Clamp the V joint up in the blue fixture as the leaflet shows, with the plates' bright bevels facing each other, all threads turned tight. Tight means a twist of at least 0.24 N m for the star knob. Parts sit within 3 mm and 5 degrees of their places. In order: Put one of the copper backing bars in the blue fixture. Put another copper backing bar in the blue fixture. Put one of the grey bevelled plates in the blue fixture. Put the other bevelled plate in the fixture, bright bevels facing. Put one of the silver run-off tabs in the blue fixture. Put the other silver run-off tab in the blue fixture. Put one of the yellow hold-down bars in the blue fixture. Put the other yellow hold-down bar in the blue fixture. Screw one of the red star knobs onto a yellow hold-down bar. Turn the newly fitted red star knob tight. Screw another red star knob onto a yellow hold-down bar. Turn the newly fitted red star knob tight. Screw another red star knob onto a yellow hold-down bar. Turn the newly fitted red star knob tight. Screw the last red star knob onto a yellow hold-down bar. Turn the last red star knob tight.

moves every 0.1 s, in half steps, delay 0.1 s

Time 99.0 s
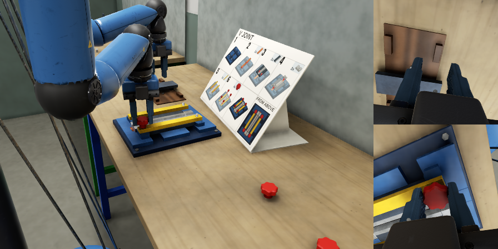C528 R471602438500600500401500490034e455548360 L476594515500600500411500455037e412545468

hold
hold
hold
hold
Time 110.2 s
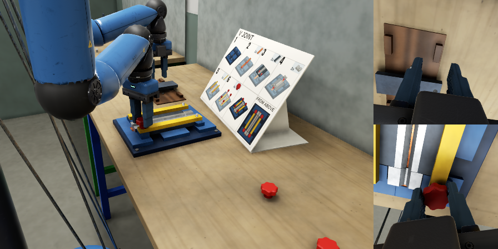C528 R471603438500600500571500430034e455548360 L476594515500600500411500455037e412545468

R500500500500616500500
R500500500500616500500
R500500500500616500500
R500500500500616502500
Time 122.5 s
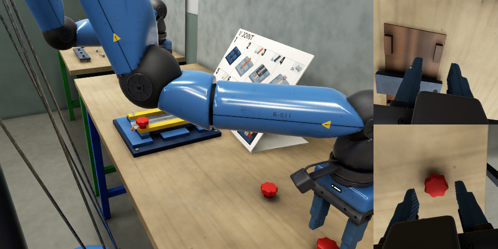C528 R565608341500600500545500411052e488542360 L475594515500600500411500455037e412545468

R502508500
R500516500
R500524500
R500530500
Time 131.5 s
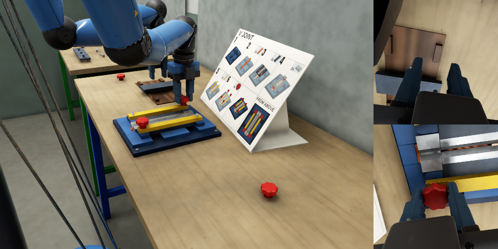C528 R500602479500600500408500460034e471539405 L475594515500600500411500455037e412545468

R500504502500570500500
R500504502500530500500
R500504502500510500500
hold
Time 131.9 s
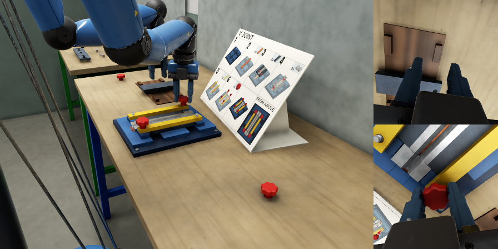C528 R500603479500600500401500514043e471539405 L475594515500600500411500455037e412545468

hold
R500498498
hold
hold
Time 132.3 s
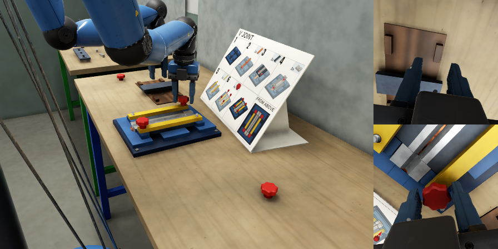C528 R500603480500600500401500514044e471539405 L476594515500600500411500455037e412545468

hold
hold
R500500500500450500500
R500500500500402500500
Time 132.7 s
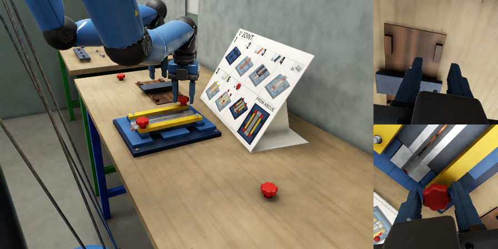C528 R500603479500600500400500509044e471539405 L476594515500600500411500455037e412545468

R500498500500388500500
R500498500500386500500
R500498500500384500500
R500500500500384500500
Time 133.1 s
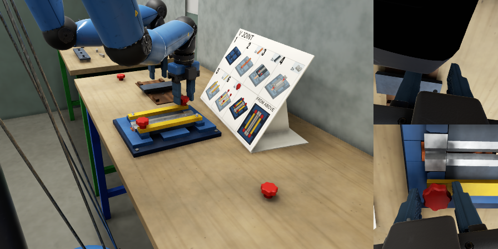C528 R500603479500600500429500430044e471539405 L476594515500600500411500455037e412545468

R500500500500384502500
R500500498500386502500
R500498500500386500500
R500498500500384500500
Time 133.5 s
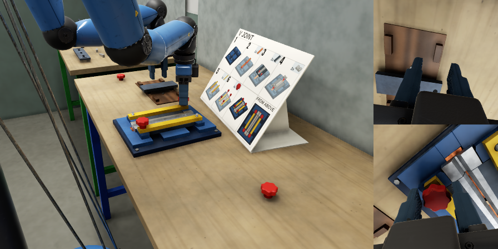C528 R500603479500600500520500402044e471539405 L476594515500600500411500455037e412545468

R498498500500384500500
R500500500500386500500
R500500500500386500500
R500498500500384500500
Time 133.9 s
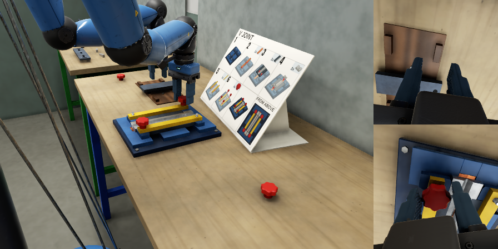C528 R500603480500600500589500453044e471539405 L476594515500600500411500455037e412545468

R500498498500384500500
R500500498500384500500
R500500500500384500500
R500498500500386500500
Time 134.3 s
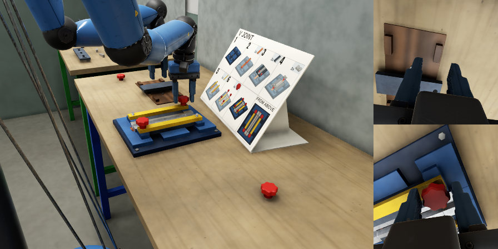C528 R500603479500600500592500540044e471539405 L476594515500600500411500455037e412545468

R500498500500386500500
R500500500500386500500
R500500500502386500500
R500498500502392500460
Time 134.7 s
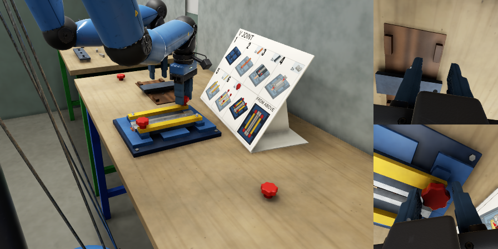C528 R500602480500600500538500592044e471539405 L476594515500600500411500455037e412545468

R500498498500430500460
R500500498500470500460
R500500500500492500460
hold
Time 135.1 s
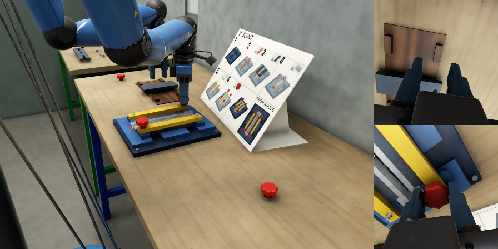C528 R500602479500600500495500600034e471539405 L476594515500600500411500455037e412545468

hold
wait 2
R500500500500550500500
R500500500500598500500
R500500500500612500500
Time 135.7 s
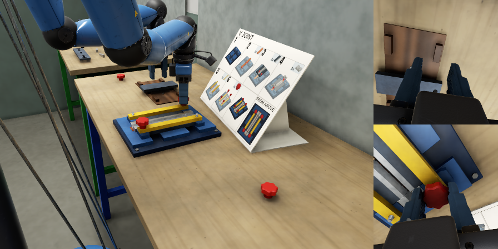C528 R500602479500600500510500599034e471539405 L476594515500600500411500455037e412545468

R500500500500614500500
R500500500500616500500
R500500502500616500500
R500500502500616500500
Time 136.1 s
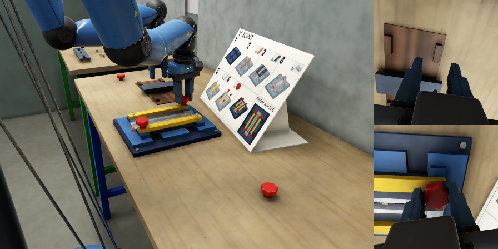C528 R500602479500600500589500546034e471539405 L475594515500600500411500455037e412545468

R500500502500614500500
R500500502500614500500
R500500502500616500500
R500500502500616500500
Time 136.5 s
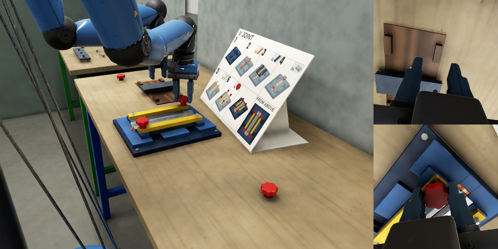C528 R499602479500600500592500461034e471539405 L475594515500600500411500455037e412545468

R502500501500616500500
R502500501500616500500
R502500501500614500500
R502500501500614500500
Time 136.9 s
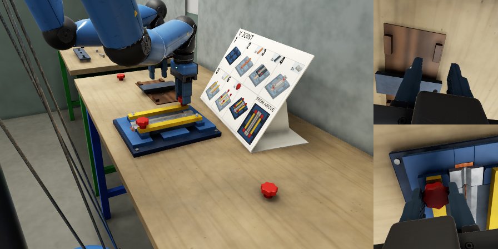C528 R499602479500600500527500404034e471539405 L475594515500600500411500455037e412545468

R502500501500616500500
R502500500500616500500
R502500500500616500500
R502500500500616500500
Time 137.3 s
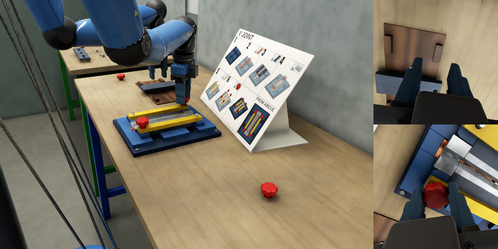C528 R499602479500600500443500418034e471539405 L475594515500600500411500455037e412545468

R502500500500616500500
R502500500500614500500
R502500500500608500510
R502500500500570500500
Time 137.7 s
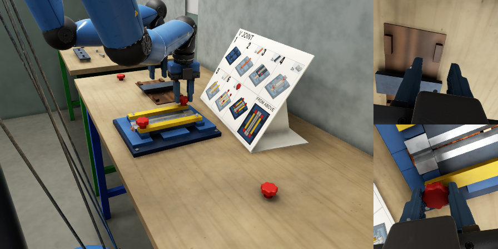C528 R500602480500600500400500491034e471539405 L475594515500600500411500455037e412545468

R502500500500528500500
R500500500500508500500
hold
hold
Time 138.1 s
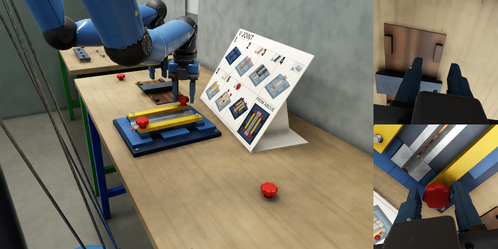C528 R500603480500600500401500514044e471539405 L476594515500600500411500455037e412545468

hold
R500500498
hold
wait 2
R500500500500450500500
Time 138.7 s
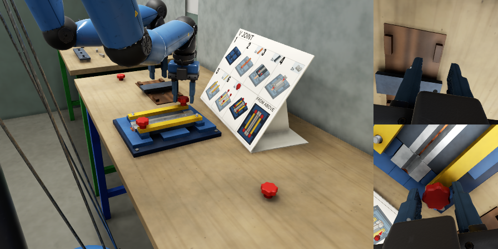C528 R500603479500600500401500514044e471539405 L476594515500600500411500455037e412545468

R500500500500402500500
R500498500500386500500
R500498500500384500500
R498500500500384500500
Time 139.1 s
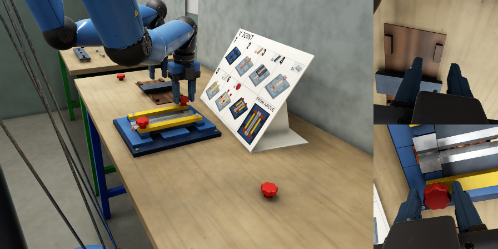C528 R500603479500600500422500437044e471539405 L476594515500600500411500455037e412545468

R498500500500384500500
R500500500500384500500
R500498500500384500500
R500498500500386500500
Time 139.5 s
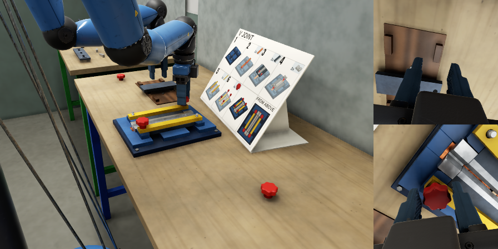C528 R500603480500600500500500400044e471539405 L476594515500600500411500455037e412545468

R500500498500386500500
R500500498500384500500
R500500500500384500500
R500500500500384500500
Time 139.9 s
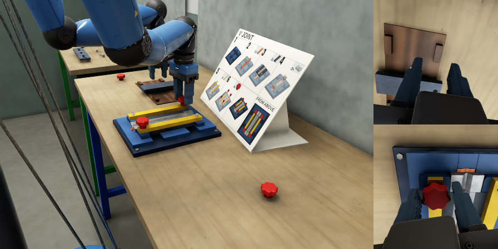C528 R500603479500600500577500437044e471539405 L476594515500600500411500455037e412545468

R500500500500384500500
R500498500500384500500
R500498500500384500500
R500500500500384500500
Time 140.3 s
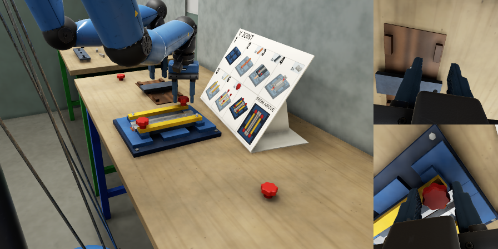C528 R500603480500600500600500510044e471539405 L476594515500600500411500455037e412545468

R500500500500384500500
R500500500500384500500
R500498500500386498500
R500498500500386498500
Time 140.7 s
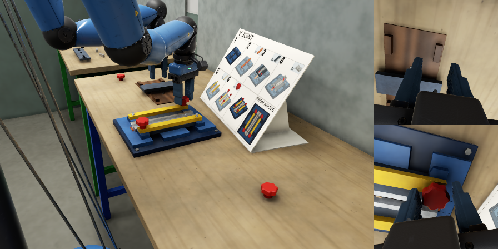C528 R500603480500600500546500589044e471539405 L476594515500600500411500455037e412545468

R500500498500392500460
R500500498500430500460
R500500500500470500460
hold
